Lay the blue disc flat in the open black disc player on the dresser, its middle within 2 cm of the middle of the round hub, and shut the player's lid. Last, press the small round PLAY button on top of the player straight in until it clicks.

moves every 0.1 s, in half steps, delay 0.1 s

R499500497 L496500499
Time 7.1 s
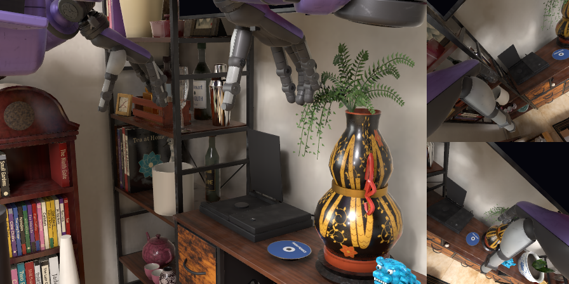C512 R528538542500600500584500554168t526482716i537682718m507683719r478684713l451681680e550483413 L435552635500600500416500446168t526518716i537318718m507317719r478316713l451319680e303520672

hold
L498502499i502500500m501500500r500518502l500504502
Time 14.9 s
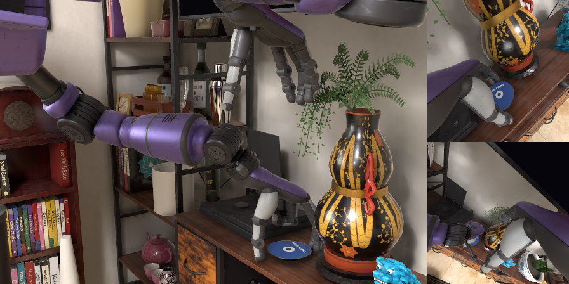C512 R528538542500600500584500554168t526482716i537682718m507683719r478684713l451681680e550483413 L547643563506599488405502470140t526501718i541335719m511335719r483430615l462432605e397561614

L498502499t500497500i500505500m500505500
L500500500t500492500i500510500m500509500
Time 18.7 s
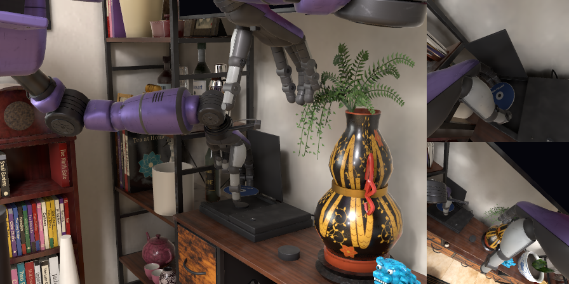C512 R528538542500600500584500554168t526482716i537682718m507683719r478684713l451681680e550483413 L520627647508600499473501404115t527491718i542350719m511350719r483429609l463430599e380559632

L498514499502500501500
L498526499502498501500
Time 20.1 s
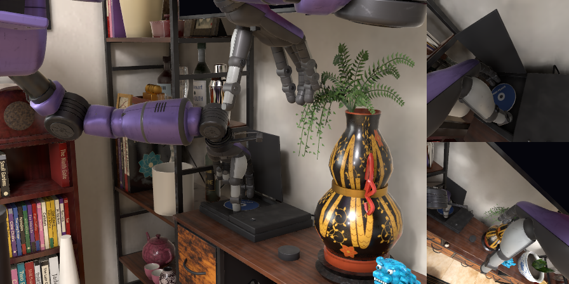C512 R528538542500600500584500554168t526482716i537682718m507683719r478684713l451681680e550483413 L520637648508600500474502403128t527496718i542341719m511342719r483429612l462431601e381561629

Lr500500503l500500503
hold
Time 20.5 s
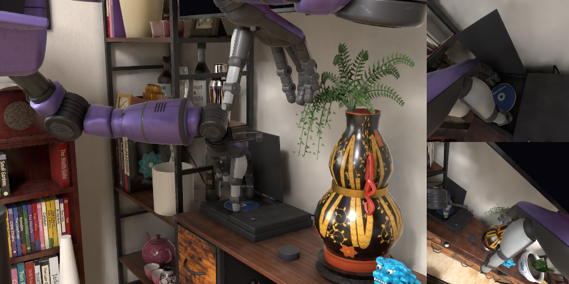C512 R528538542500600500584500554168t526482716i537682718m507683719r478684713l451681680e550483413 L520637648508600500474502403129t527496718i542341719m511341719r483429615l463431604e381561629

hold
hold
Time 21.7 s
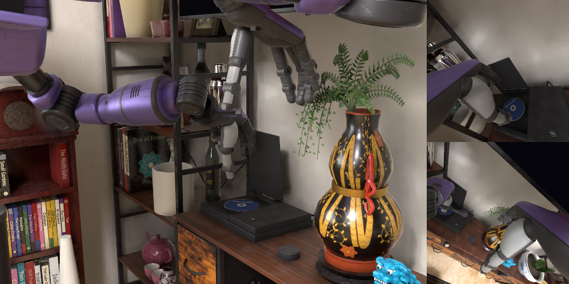C512 R528538542500600500584500554168t526482716i537682718m507683719r478684713l451681680e550483413 L519596638521594526456533416129t527496718i542341719m511341719r482429616l463432605e376554640

L531416497512526502500e525454531
L547426507507528505500e532450529
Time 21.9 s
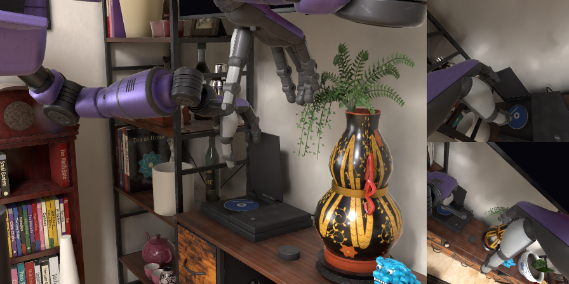C512 R528538542500600500584500554168t526482716i537682718m507683719r478684713l451681680e550483413 L524585638524593530446538425129t527496718i542341719m511341719r482429616l463432605e377550644

L556452516502524505500e535454521
R498502499 L557480519500520506500e536462511
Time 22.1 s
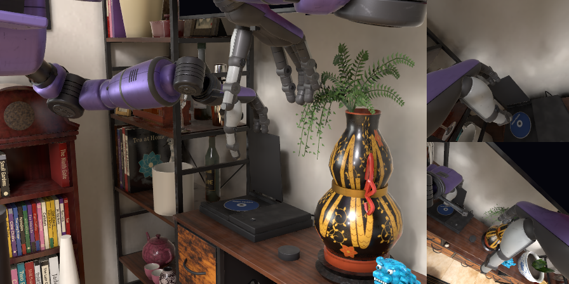C512 R528538542500600500584500554168t526482716i537682718m507683719r478684713l451681680e550483413 L529581640523593529440537429129t527496718i542341719m511341719r482429616l463432605e380545647

L550512514498516506500e532478499
L540534513497510503500e525492490
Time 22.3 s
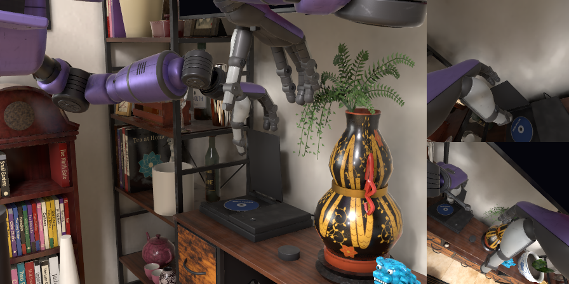C512 R528538542500600500584500554168t526482716i537682718m507683719r478684713l451681680e550483413 L535582641520594527434533433129t527496718i542341719m511341719r482429616l463432605e383542647

L523540506499506497500e515504488
L509532499e506508489
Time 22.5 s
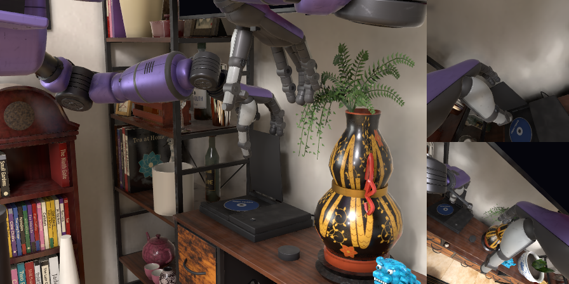C512 R528538542500600500584500554168t526482716i537682718m507683719r478684713l451681680e550483413 L538586643519595525432532434129t527496718i542341719m511340719r482429616l463432605e385542646

L500520496
hold
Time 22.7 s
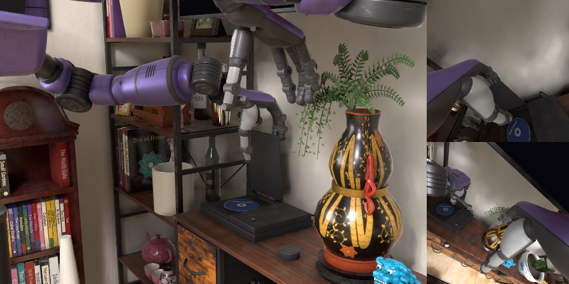C512 R528538542500600500584500554168t526482716i537682718m507683719r478684713l451681680e550483413 L539589642521594526432533434129t527496718i542341719m511341719r482429616l463432605e384543646

hold
hold
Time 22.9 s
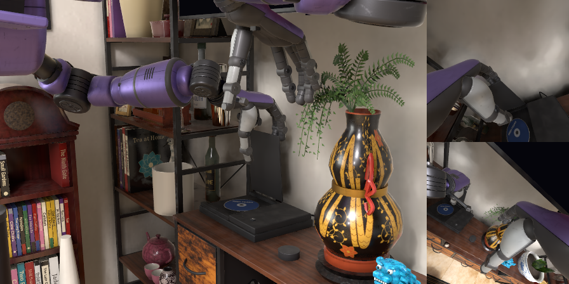C512 R528538542500600500584500554168t526482716i537682718m507683719r478684713l451681680e550483413 L539589642522594526433534434129t527496718i542341719m511341719r482429616l463432605e383543646

L486502493500498500500
L472502483501498503500
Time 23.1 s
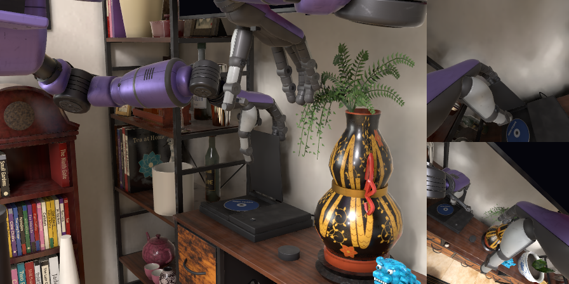C512 R528538542500600500584500554168t526482716i537682718m507683719r478684713l451681680e550483413 L538589642521594526433533434129t527496718i542341719m511341719r482429616l463432605e383544646

L463506473501498503500
L454512468500496504500
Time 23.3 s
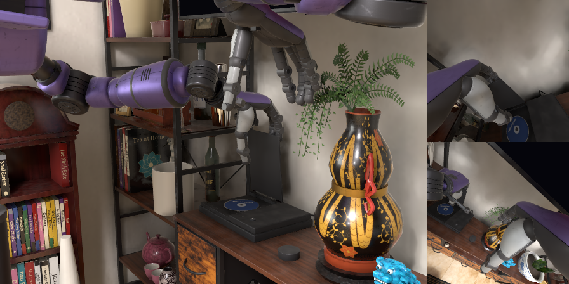C512 R528538542500600500584500554168t526482716i537682718m507683719r478684713l451681680e550483413 L534589639521594526433534434130t527496718i542341719m511340719r482429616l463432605e381545646

L442522460501494509500e502512488
L434530454500494511500e503514486
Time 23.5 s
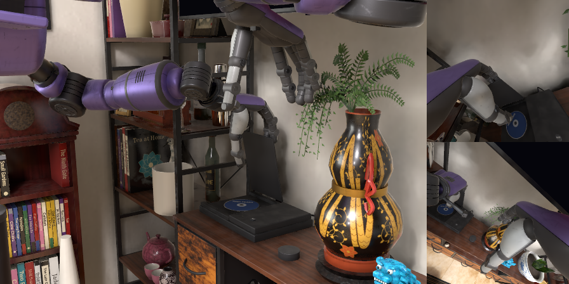C512 R528538542500600500584500554168t526482716i537682718m507683719r478684713l451681680e550483413 L526591634519594527434532432130t527496718i542341719m511340719r482429616l463432605e379547645

L433536452500494513500e504516482
L434542452499494515500e508518479
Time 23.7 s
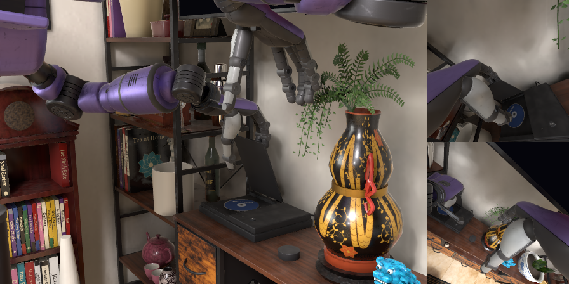C512 R528538542500600500584500554168t526482716i537682718m507683719r478684713l451681680e550483413 L520594630516595527435531431130t527496718i542341719m511340719r482429616l463432605e377550644

L436548455498494516500e510518478
L436558455495494519500e509518476
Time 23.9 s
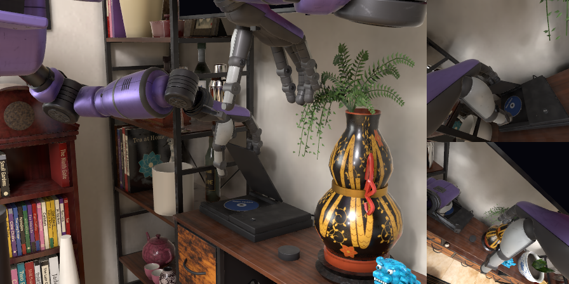C512 R528538542500600500584500554168t526482716i537682718m507683719r478684713l451681680e550483413 L513599625512596527435528429130t527496718i542341719m511340719r482429616l463432605e375552643

L439564456492496521500e509518476
L442572460492496523500e509518476
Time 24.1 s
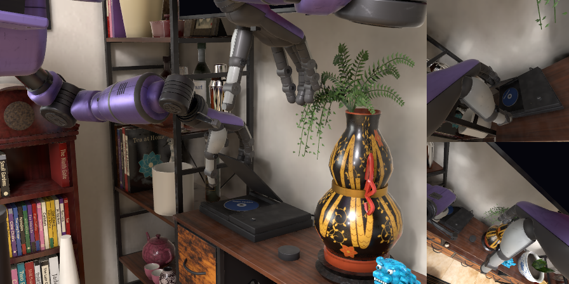C512 R528538542500600500584500554168t526482716i537682718m507683719r478684713l451681680e550483413 L504608619504597524434520427130t527496718i542341719m511340719r482429616l463432605e374555641

L450582469491498524500
L460584475489498524500
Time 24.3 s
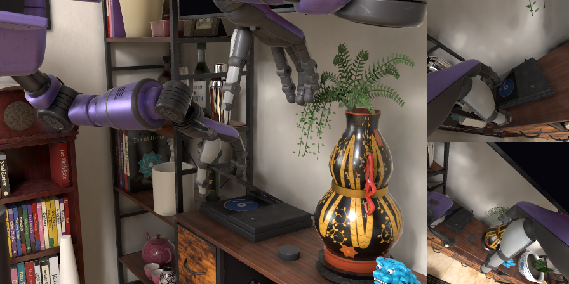C512 R528538542500600500584500554168t526482716i537682718m507683719r478684713l451681680e550483413 L500615617497598522434515427130t527496718i542341719m511340719r482429616l463432605e373558638

L473574481488500521500
L483560489489500517500e520502486
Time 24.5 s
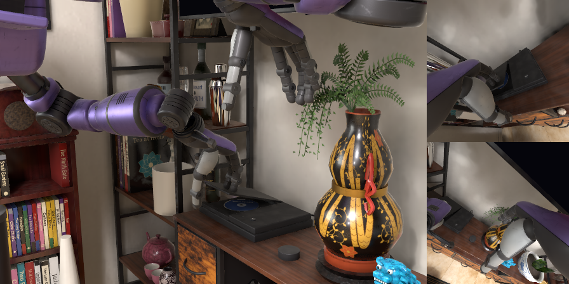C512 R528538542500600500584500554168t526482716i537682718m507683719r478684713l451681680e550483413 L496625614488598516433504426130t527496718i542341719m511340719r482429616l463432605e373560636

L491540497494500511500
L496526499
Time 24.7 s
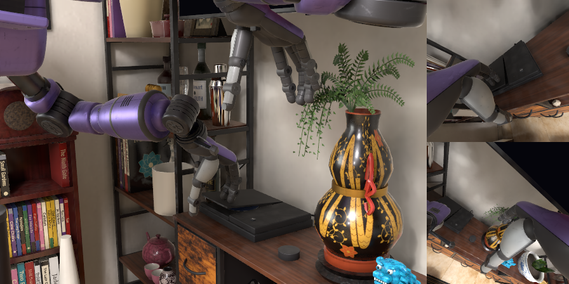C512 R528538542500600500584500554168t526482716i537682718m507683719r478684713l451681680e550483413 L495628614484598514433500426129t527496718i542341719m511340719r482429616l463432605e374560635

L497520497
L495522496
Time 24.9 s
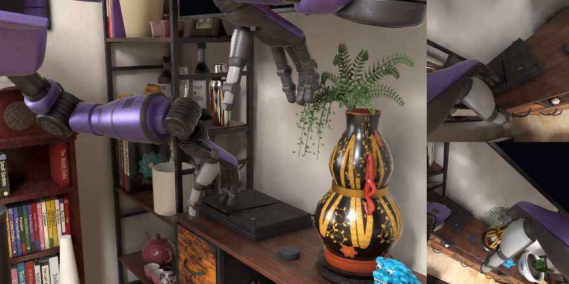C512 R528538542500600500584500554168t526482716i537682718m507683719r478684713l451681680e550483413 L495630614485598514433500426129t527496718i541341719m511340719r482429616l463432605e373561635

L495524496
L496526499
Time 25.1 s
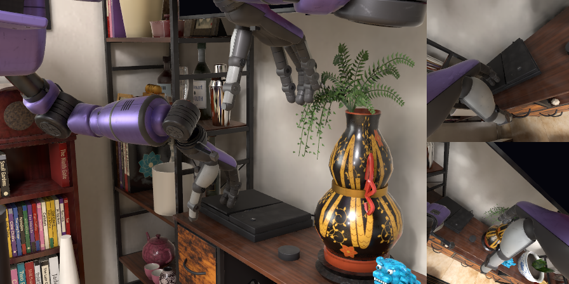C512 R528538542500600500584500554168t526482716i537682718m507683719r478684713l451681680e550483413 L495632613486598515433502426130t527496718i540340719m511340719r482429616l463432605e373561634

L496524499
hold
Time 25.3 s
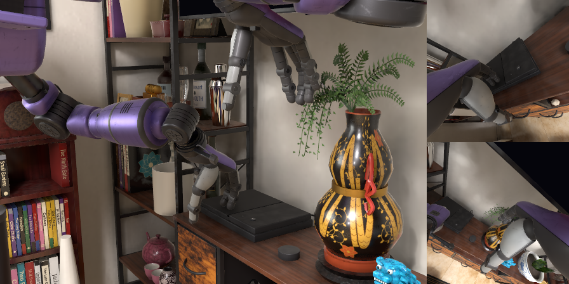C512 R528538542500600500584500554168t526482716i537682718m507683719r478684713l451681680e550483413 L496632613487598516433503426129t527496718i540342719m511340719r482429616l463432605e372562634

Li502499501
hold
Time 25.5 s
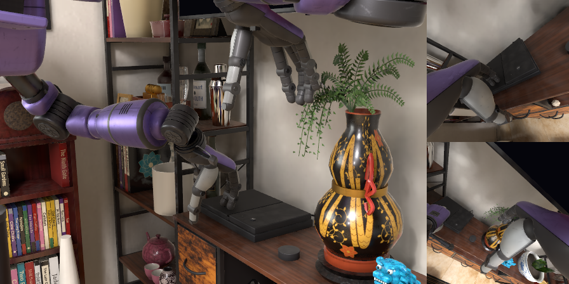C512 R528538542500600500584500554168t526482716i537682718m507683719r478684713l451681680e550483413 L495632613487598516433504426129t527496718i540341719m511340719r482429616l463432605e372562634

L496510499i503499501
L503488492499504504500
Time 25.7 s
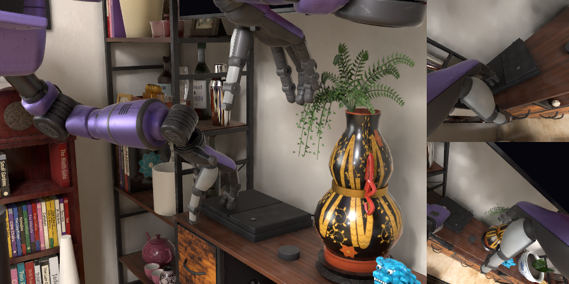C512 R528538542500600500584500554168t526482716i537682718m507683719r478684713l451681680e550483413 L495632613487598516433504426130t527496718i542341720m511340719r482429616l463432605e372562634

L511466483501506503500
L527456463505514504500i500500499e553478494
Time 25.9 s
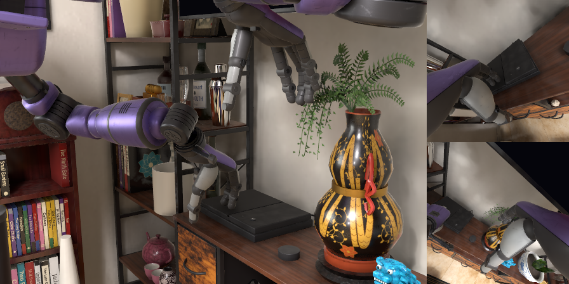C512 R528538542500600500584500554168t526482716i537682718m507683719r478684713l451681680e550483413 L497629612488598517432504427130t527496718i543340720m511340719r482429616l463432605e373561634

L537464441506522507500i499500499e568476484
L543486429508526507500e570480473
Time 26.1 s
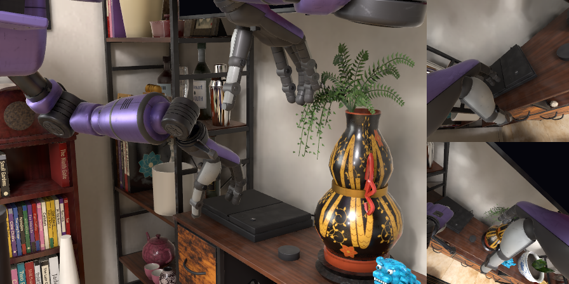C512 R528538542500600500584500554168t526482716i537682718m507683719r478684713l451681680e550483413 L502624604487597522424505435130t527496718i542340719m511340719r482429616l463432605e379559633

L545506431506526507500i499500500e560486469
L531520450505520504500e541494475
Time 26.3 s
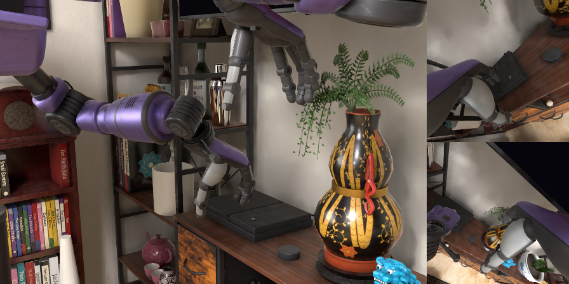C512 R528538542500600500584500554168t526482716i537682718m507683719r478684713l451681680e550483413 L506625599486596525419504441130t527496718i542340719m511340719r482429616l463432605e385558629

L517526470503512499500e521500484
L505526487
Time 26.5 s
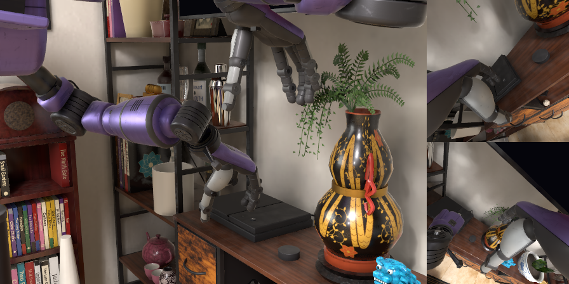C512 R528538542500600500584500554168t526482716i537682718m507683719r478684713l451681680e550483413 L509628595487595528416504445130t527496718i542340719m511340719r482429616l463432605e388558627

L497524497497502497500
L496520500
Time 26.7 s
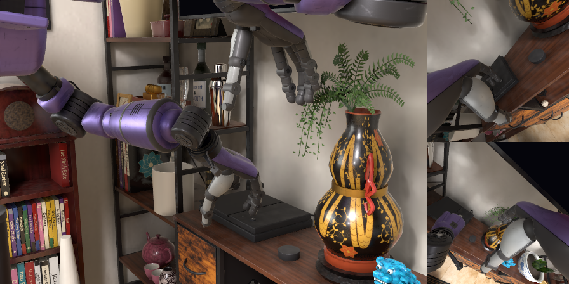C512 R528538542500600500584500554168t526482716i537682718m507683719r478684713l451681680e550483413 L509630595487595528416504446130t527496718i542340719m511340719r482429616l463432605e388559626

L497516501
L497510501
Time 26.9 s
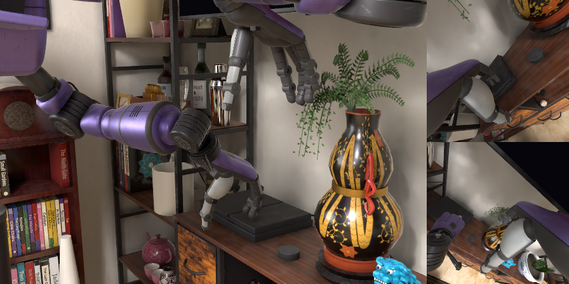C512 R528538542500600500584500554168t526482716i537682718m507683719r478684713l451681680e550483413 L509631595488595527416505446129t527496718i541341719m511340719r482429616l463432605e387560626

hold
L496502500
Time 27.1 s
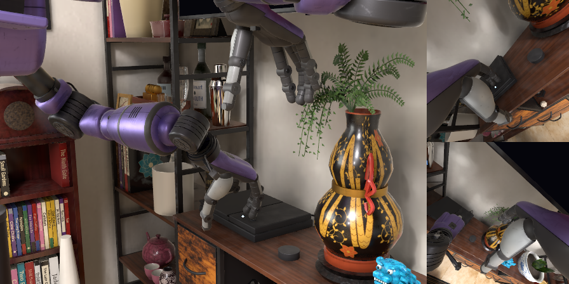C512 R528538542500600500584500554168t526482716i537682718m507683719r478684713l451681680e550483413 L509632595489596527416505446129t527496718i541341719m511340719r482429616l463432605e386560626

L498494499
L498482499
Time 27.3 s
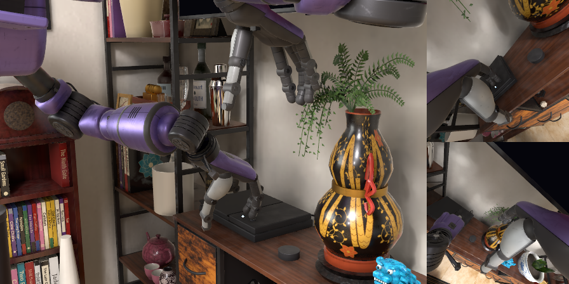C512 R528538542500600500584500554168t526482716i537682718m507683719r478684713l451681680e550483413 L509631595489596527416505446129t527496718i541341719m511340719r482429616l463432605e386560627

L498474499
L498480499
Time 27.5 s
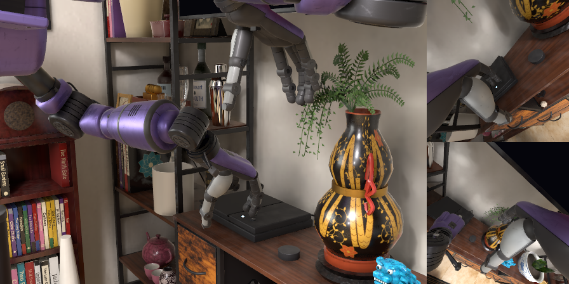C512 R528538542500600500584500554168t526482716i537682718m507683719r478684713l451681680e550483413 L509627595488596527416505446130t527496718i541341719m511340719r482429616l463432605e386559627

hold
L498502499
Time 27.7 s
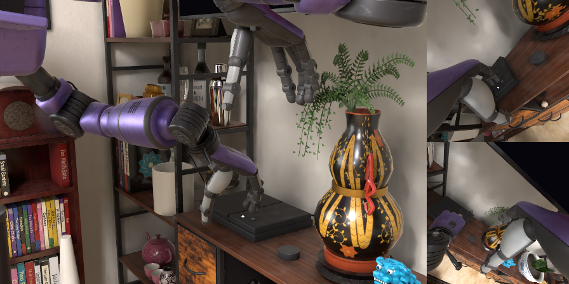C512 R528538542500600500584500554168t526482716i537682718m507683719r478684713l451681680e550483413 L508627595488596526416505446130t527496718i541341719m511340719r482429616l463432605e387559627

hold
L496496499
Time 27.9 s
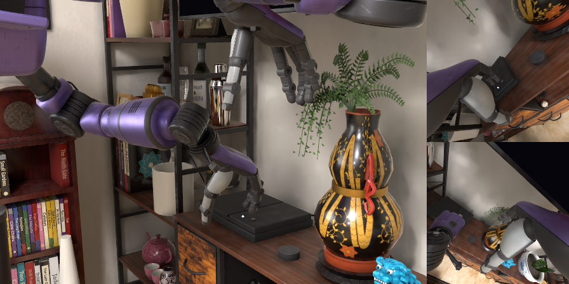C512 R528538542500600500584500554168t526482716i537682718m507683719r478684713l451681680e550483413 L508627595488596527416504446130t527496718i541341719m511340719r482429616l463432605e387559627

L489476496
L477456494e508484514
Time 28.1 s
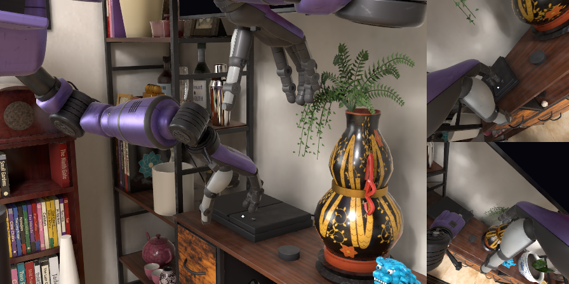C512 R528538542500600500584500554168t526482716i537682718m507683719r478684713l451681680e550483413 L507624594488596527416505446130t527496718i541341719m511340719r482429616l463432605e386559628

L453446489e496484522
L434448482e485492522
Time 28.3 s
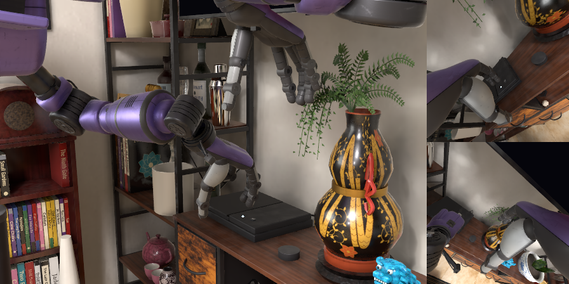C512 R528538542500600500584500554168t526482716i537682718m507683719r478684713l451681680e550483413 L503619594489596527416506446130t527496718i541341719m511340719r482429616l463432605e385557631

L426458481499500502500e480498520
L430468483e482498515
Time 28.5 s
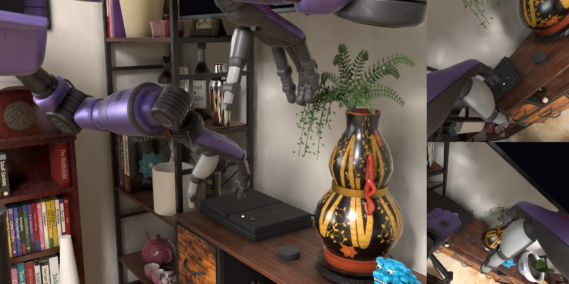C512 R528538542500600500584500554168t526482716i537682718m507683719r478684713l451681680e550483413 L496613591491596526416507446130t527496718i541341719m511340719r482429616l463432605e380558633

L445478486500500506500e492496510
L461488490500500506500
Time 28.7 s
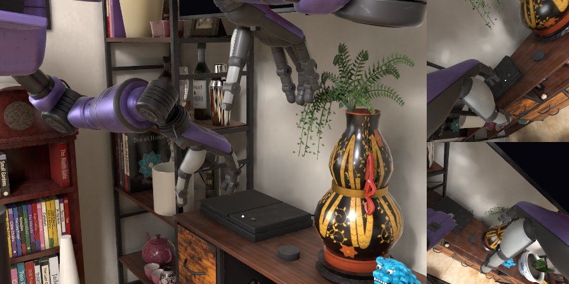C512 R528538542500600500584500554168t526482716i537682718m507683719r478684713l451681680e550483413 L489610590492596526416507447130t527496718i541341719m511340719r482429616l463432605e377558635

L479498494
hold
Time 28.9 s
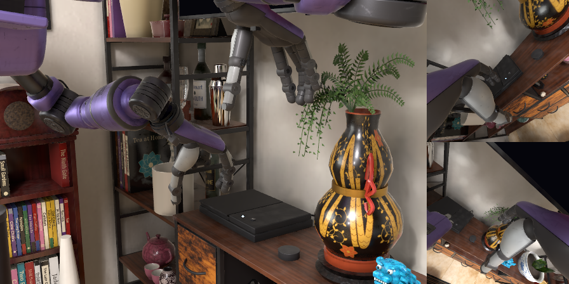C512 R528538542500600500584500554168t526482716i537682718m507683719r478684713l451681680e550483413 L487610590491596526416506447130t527496718i541341719m511340719r482429616l463432605e376558636

hold
hold
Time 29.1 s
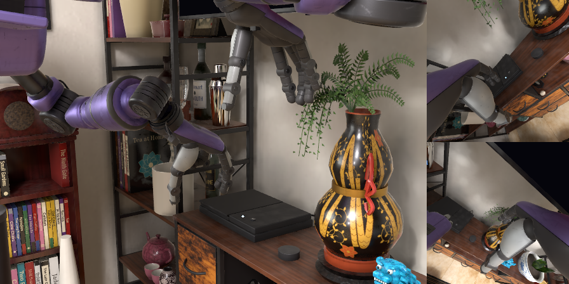C512 R528538542500600500584500554168t526482716i537682718m507683719r478684713l451681680e550483413 L487610590489596526416505446130t527496718i541341719m511340719r482429616l463432605e377558635

hold
L496500499
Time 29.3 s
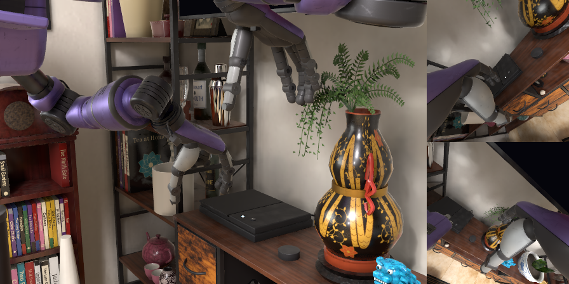C512 R528538542500600500584500554168t526482716i537682718m507683719r478684713l451681680e550483413 L487610589489596526416505446130t527496718i541341719m511340719r482429616l463432605e377558635

hold
hold
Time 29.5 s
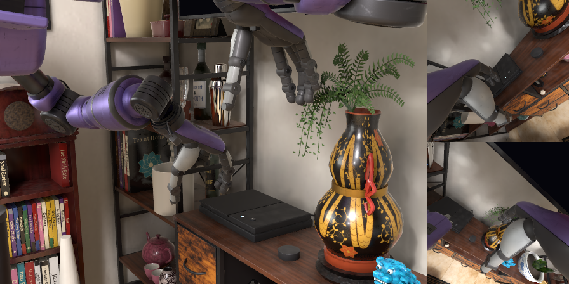C512 R528538542500600500584500554168t526482716i537682718m507683719r478684713l451681680e550483413 L487610589489596526416505446130t527496718i541341719m511340719r482429616l463432605e377558635

hold
hold
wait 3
